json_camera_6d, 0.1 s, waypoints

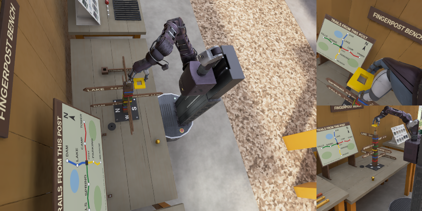R -95 -123 856, -17 62 77, -95 9 -29, 49, tips 12 8 104, 20 69 105, 5 69 105, -9 35 47, -18 35 43. Base. Camera 1303, 20 -36 -91
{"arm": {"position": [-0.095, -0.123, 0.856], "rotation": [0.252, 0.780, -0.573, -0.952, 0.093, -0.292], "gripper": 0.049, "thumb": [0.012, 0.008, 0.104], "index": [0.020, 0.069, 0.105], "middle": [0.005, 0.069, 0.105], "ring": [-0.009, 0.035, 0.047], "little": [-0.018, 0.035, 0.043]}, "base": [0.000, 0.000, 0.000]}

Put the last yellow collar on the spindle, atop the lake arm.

{"arm": {"position": [-0.094, -0.122, 0.856], "rotation": [0.252, 0.781, -0.571, -0.952, 0.093, -0.293], "gripper": 0.034, "thumb": [0.013, 0.031, 0.102], "index": [0.019, 0.058, 0.103], "middle": [0.005, 0.057, 0.102], "ring": [-0.009, 0.035, 0.047], "little": [-0.018, 0.035, 0.043]}, "base": [0.006, -0.023, 0.014]}
